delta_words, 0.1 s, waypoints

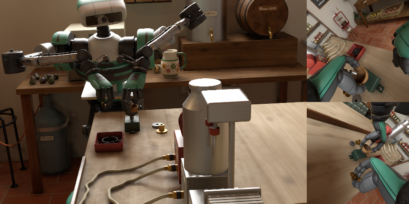R -221 567 1856, 0 100 1, 69 1 -72, 13, tips 16 29 124, 24 58 126, 7 56 125, -10 43 56, -22 42 51. L -109 547 1748, -1 100 0, 40 0 92, 56, tips 15 -11 124, 24 -82 125, 7 -81 125, -10 -42 56, -22 -42 51. Base. Camera 640, -1 29 96, 100 4 0

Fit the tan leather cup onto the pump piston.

R right 0 tipaway 0 close 13t501507498i499494498m500499500r500500500l501499501 L right 0 tipaway 0 open 3t500502500i500498500m500499500r500501504l500501503 B500500500
